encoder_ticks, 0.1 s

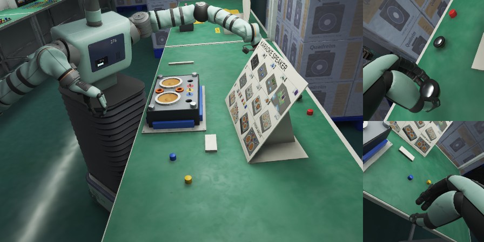R joints 35 78 3 125 111 -98 52, 466 -295 182, 0 0 -100, 91 42 0, 17, tips 13 24 105, 18 54 106, 3 54 106. L joints 91 73 -89 66 95 -51 50, 685 449 75, 0 0 -100, -97 -26 0, 32, tips 13 -16 105, 17 -60 106, 3 -61 105. Torso joints 168. Base. Camera 1193 -654 612, -59 59 -54, 75 66 -9
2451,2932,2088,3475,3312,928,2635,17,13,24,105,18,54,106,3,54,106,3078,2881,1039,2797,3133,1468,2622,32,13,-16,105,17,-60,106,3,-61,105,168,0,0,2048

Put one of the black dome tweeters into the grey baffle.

2452,2931,2086,3474,3311,928,2634,18,13,24,105,18,54,106,3,54,106,3091,2991,1063,2970,3153,1455,2580,17,14,-29,102,17,-53,104,3,-58,105,168,0,0,2048
